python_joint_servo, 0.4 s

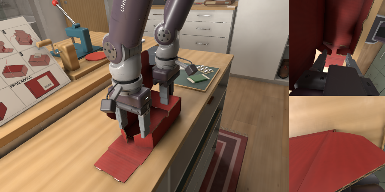R joints -15 53 7 96 1 24 16, 447 -76 49, 1 1 -100, -2 -100 -1, 19. L joints -10 46 15 93 2 27 -83, 452 113 69, 0 -1 -100, -100 2 0, 62. Torso joints 726. Base. Camera 206 411 407, 48 -70 -53, -85 -52 -7
right.servo_j([-0.270, 0.918, 0.130, 1.682, 0.020, 0.420, 0.272])
right.gripper.move(0.019)
left.servo_j([-0.174, 0.795, 0.266, 1.627, 0.030, 0.467, -1.444])
left.gripper.move(0.062)
torso.move(0.726)
base.move(0.000, 0.000, 0.000)

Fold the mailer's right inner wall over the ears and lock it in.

right.servo_j([-0.270, 0.910, 0.132, 1.689, 0.023, 0.417, 0.270])
right.gripper.move(0.010)
left.servo_j([-0.178, 0.794, 0.285, 1.645, 0.003, 0.422, -1.422])
base.move(0.000, 0.000, -0.001)
